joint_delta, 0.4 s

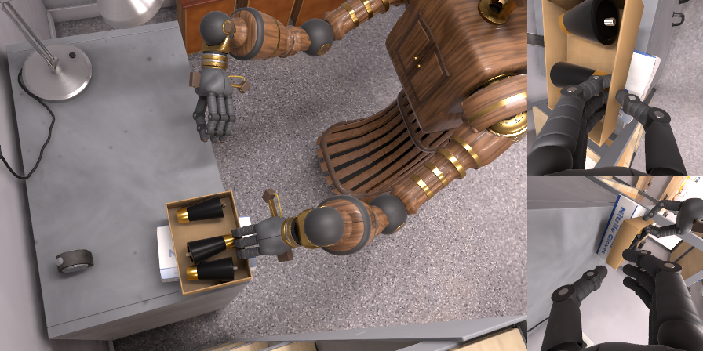R joints 62 -14 62 46 -86 -82, 751 93 1037, 27 85 -44, -42 52 75, 21, tips 0 -20 145, 23 19 146, 0 19 146, -23 18 146. L joints 57 20 82 30 -108 5, 734 345 998, 52 -18 -83, -85 -8 -52, 0, tips 0 9 144, 23 -7 146, 0 -7 146, -23 -7 146. Torso joints 596. Camera 892 517 2020, -22 -28 -93, -95 28 14

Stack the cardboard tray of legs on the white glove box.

R500500499500500500499t500501500i500500500m500500500r500500500 L498500501501503501511t500508500i500492500m500492500r500492500
